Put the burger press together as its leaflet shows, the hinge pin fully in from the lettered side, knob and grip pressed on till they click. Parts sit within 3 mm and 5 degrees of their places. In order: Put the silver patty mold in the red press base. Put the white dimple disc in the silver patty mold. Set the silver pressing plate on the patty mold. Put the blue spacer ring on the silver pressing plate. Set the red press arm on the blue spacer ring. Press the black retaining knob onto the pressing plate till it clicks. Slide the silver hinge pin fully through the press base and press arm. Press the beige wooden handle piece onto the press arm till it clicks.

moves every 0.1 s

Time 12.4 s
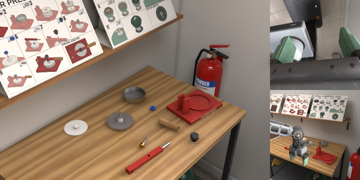C535 R651710517501600501573499569094e651640434

hold
B504500501
B514500503
B527500506
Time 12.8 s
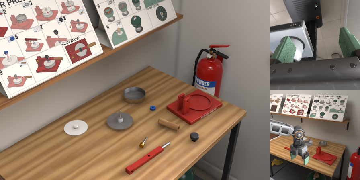C535 R648710520500600501572499569094e649640436

B540500508
B550501510
B557501512
B561501512
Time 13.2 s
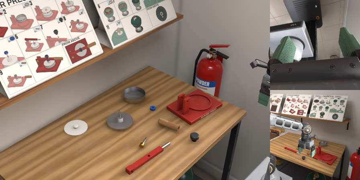C535 R629710536500600501570499571094e635640450

B561501511
B558501511
B552500509
B542500507
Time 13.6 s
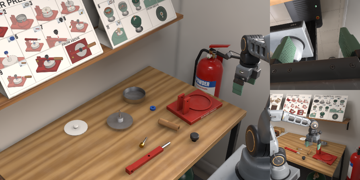C535 R609710552501600501568499573094e616640468

B530500506
B517500505
hold
hold
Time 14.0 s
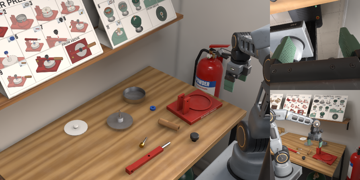C535 R603710556501600501567499574094e610640473

hold
hold
hold
hold
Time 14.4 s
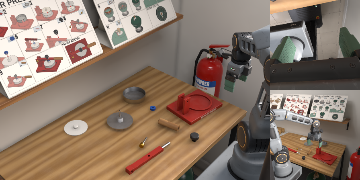C535 R604710556500600501567499574094e610640473

hold
hold
R492502504500498500500
R482505509500496500460
R471508514500492500460
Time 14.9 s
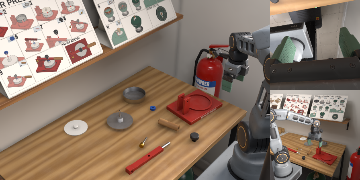C535 R600711558501600501565499576094e610640476

R462510518500489500460
R457512520500487500500
R455514521500485501460
R454514522500484501460
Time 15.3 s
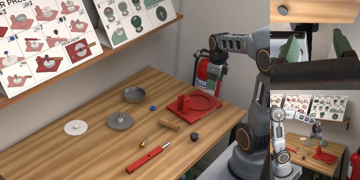C535 R585715565501600500551499586072e608639490

R454515522500483501467
R454516522500483501500
R455517521501482501500
R455517522501482501500
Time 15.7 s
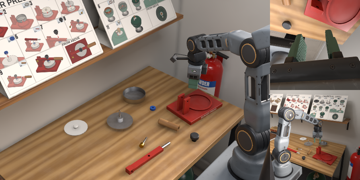C535 R565722574500600500528500596042e599642505

R455518522500482500500
R455519522500482500500
R455520521500482501500
R456520521500482501500
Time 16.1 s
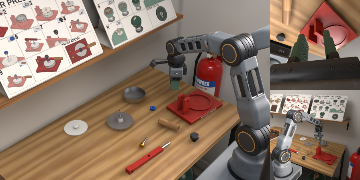C535 R542731584501600500498500600034e586649519

R457521521500482501500
R457522521501482501500
R457523521501483501500
R458524521500484501500
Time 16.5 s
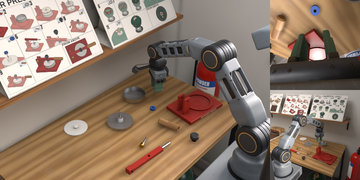C535 R523741593500600500472500596034e573662531

R459526520500485500500
R465526517500487500500
R471525514500489501500
R481521510501493501500
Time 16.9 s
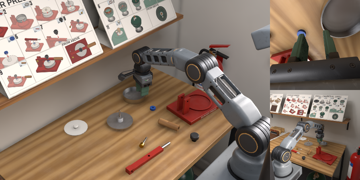C535 R508752600500600499453501588034e562681539

R490517506501496501500
R496508503
hold
R500500500500500500500
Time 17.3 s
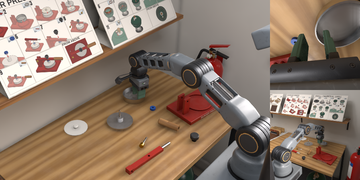C535 R505757602500600500450500587034e560686540

hold
R501502501
R502514503
R503526505
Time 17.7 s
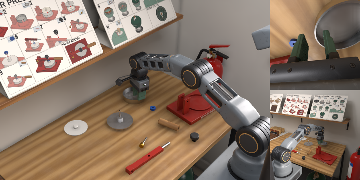C535 R505759602500600500450500587034e560687541

R502525504
R501516502
R500507500
hold
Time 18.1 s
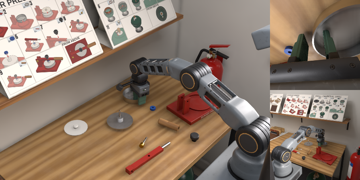C535 R506767603500600500450500587034e559691542

hold
R500500500500500500466
hold
hold
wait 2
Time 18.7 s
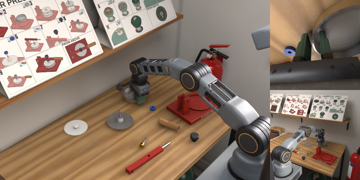C535 R506767603500600500450500587021e559691542

hold
hold
hold
hold
hold
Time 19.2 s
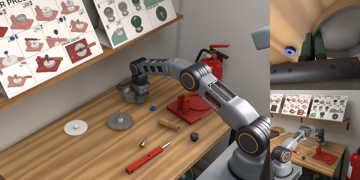C535 R506767603500600500450500587005e559691542

R502490501
R507481502
R521476506500502500500
R536476509500503500500
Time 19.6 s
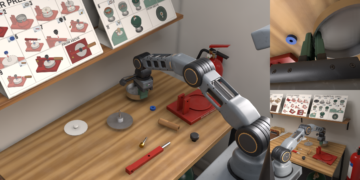C535 R510761604500600500451500587005e562686542

R546479509501503500500
R551484506501504500500
R553488502500504500500
R553491498500504500500
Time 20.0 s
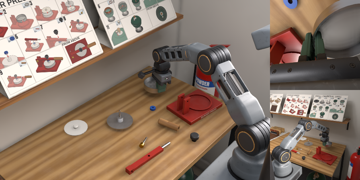C535 R535753607500600500457500590005e574671541

R553493493500504499500
R553495489500504499500
R552497485500504500500
R551499480500504500500
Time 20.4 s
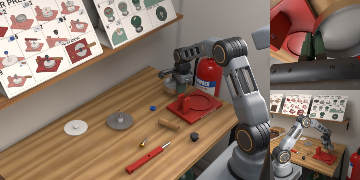C535 R558752602500600500463500593005e586660535

R548502476500504499500
R545504474500504499500
R540507473500504500500
R533509474500503500500
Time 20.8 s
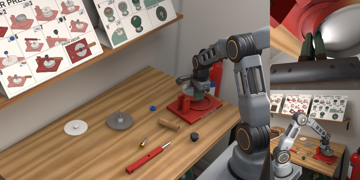C535 R575754592500600500467500595005e595651528

R521511481
R511511489
R505507495
R501502499500501500500
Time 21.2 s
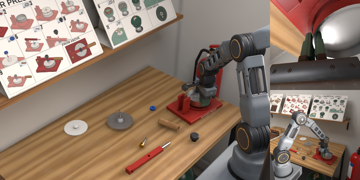C535 R581758586501600500469501595005e598650526

R500499500
hold
hold
R499502499
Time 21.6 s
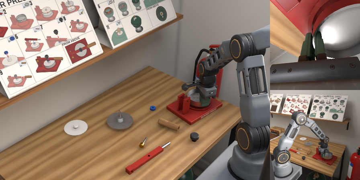C535 R581758586500600500469501595005e598650526

R498504498
R499505499
R500506500
R500506500501500500500
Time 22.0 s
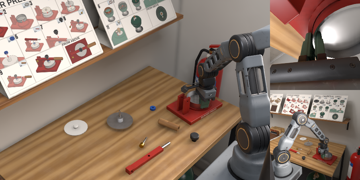C535 R581761585501600499469501595005e597651527

R500505500
hold
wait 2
R500500500500500500516
hold
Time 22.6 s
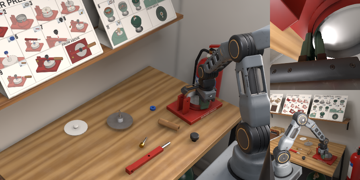C535 R581762585500600500469500595005e597651528

hold
hold
hold
hold
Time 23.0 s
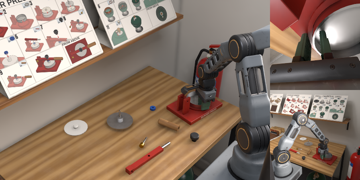C535 R581762585500600500469500595021e597651528

R500495500
R500486500
R497473499499501501500
R492462498499502502500
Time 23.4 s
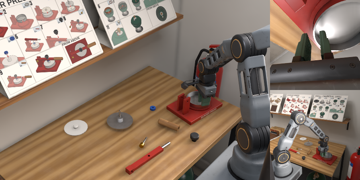C535 R580753585499600500470500596021e598649524

R483458496499503503524
R471461494499504505500
R461468492498505506500
R454476490498506506500
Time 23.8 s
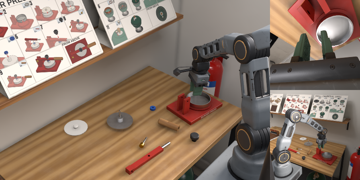C535 R566737582492600498477500597030e598645515

R450484489498506506500
R448490489499506506500
R447494490499506506500
R446497489499506507500
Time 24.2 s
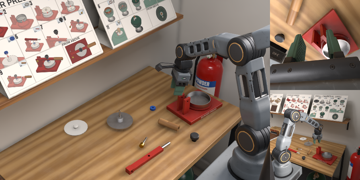C535 R544733577483599498486500599045e593645514

R446500489499507507500
R447503489499507507500
R447505490499506507500
R447506490500507508500
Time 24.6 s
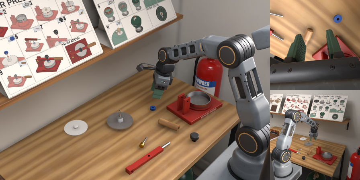C535 R520734572473596499496500600045e585648515

R446507490500507508500
R447508490500507507500
R447510491501507507500
R447511491501507508500
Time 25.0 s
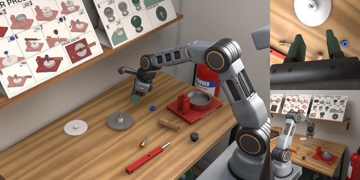C535 R500737568464593502505500600045e575653517

R448511491501507508500
R448512491501506507500
R448513491501506507500
R448514492501507507500
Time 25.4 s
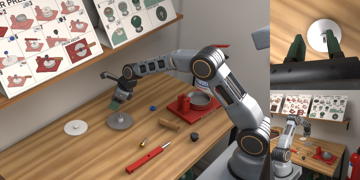C535 R477742564455589506515500599045e563661517

R449515492502507507500
R449517492502506506500
R449518492502506506500
R450519492502506506500
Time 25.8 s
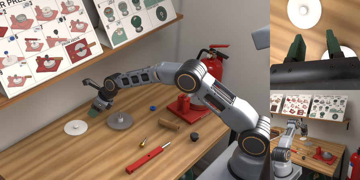C535 R452749559448584514525500597045e550674517

R454520492502505506500
R460520494502504505500
R469518497501503504500
R479515499501502503500
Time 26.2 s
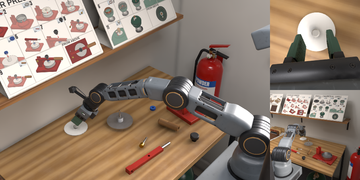C535 R436757556443580518530500595045e540691515

R489511500
R496506500
hold
hold
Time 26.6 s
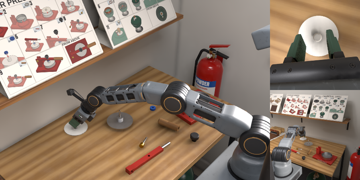C535 R434759556443580519531500595045e538697515

R497507503
R494514506
R494515505
R496511502
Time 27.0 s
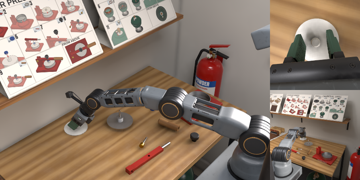C535 R432763558443580518531500595045e537704516

R498506500
hold
hold
R500499500500500500460
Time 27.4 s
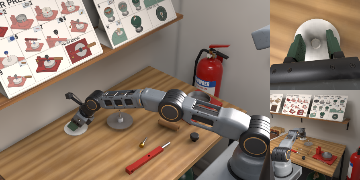C535 R432765558443580519531500595045e537706516

R500500500500500500460
R500500500500500500460
hold
R500500500500500500460
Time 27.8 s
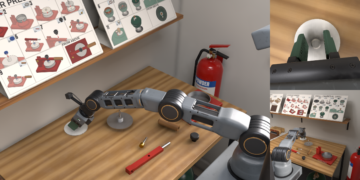C535 R432765558443580519531500595030e537706516

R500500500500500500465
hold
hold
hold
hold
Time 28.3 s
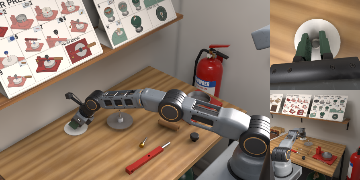C535 R432765558443580519531500595020e537706516

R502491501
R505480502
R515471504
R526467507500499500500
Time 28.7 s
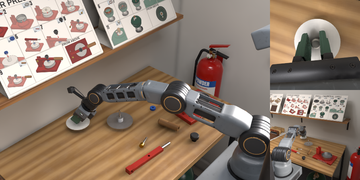C535 R435758559443580519531500595021e539697516

R536466510
R541469512499498499500
R544473512499498499500
R545475513500498500500
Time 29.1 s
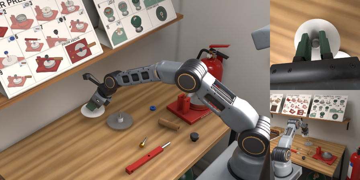C535 R454743564442580517528500596020e551674517

R546477513500498500500
R547478513500498499500
R547480513500498499500
R547482513499498500500
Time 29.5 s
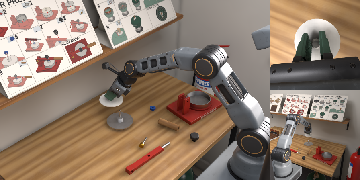C535 R475733570442580516525500597020e565659517

R548483514499498500500
R549484514500498499500
R549485514500497499500
R549486515
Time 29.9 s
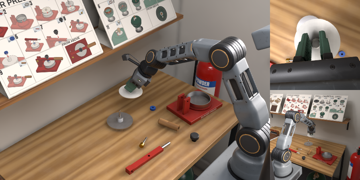C535 R493727575442580514523500597020e578651515

R549488515500498500500
R550490515500498500500
R550491515500497500500
R550492515
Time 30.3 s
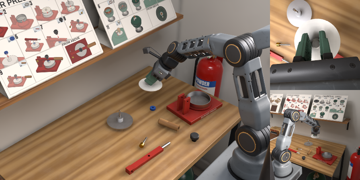C535 R518722582441580512519500598020e590646513

R550495515500498499500
R551497515500498499500
R551500516500498500500
R551503516500498500500
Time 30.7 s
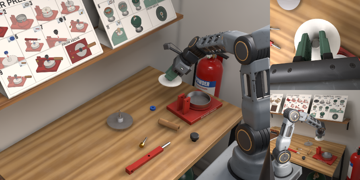C535 R541721589441580510517499599020e598644512

R550508515499498500500
R549512515500498499500
R547519515500498499500
R544525514500498500500
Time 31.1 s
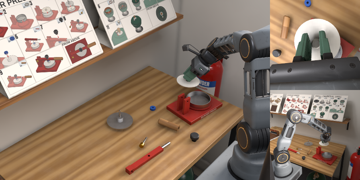C535 R559726594441580508514500599020e603645517

R538534512500498500500
R530540510
R520540506500499499500
R512536503
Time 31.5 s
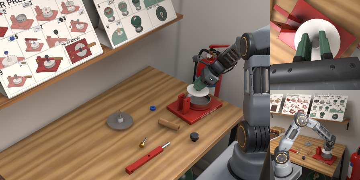C535 R573742598441580507511500599020e606650528

R505527501
R502518501500500500500
R500509500
R500503500
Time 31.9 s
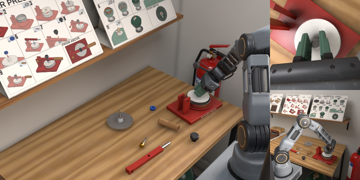C535 R574751598441580506511500599020e606653533

hold
hold
R501503500500500499500
R502506500500500498500
R501507500500500498500
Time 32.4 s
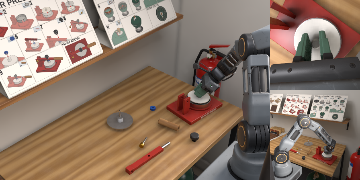C535 R575752598442581506511500599020e606654533

R500506500
R500508500
R500510500
R500510500
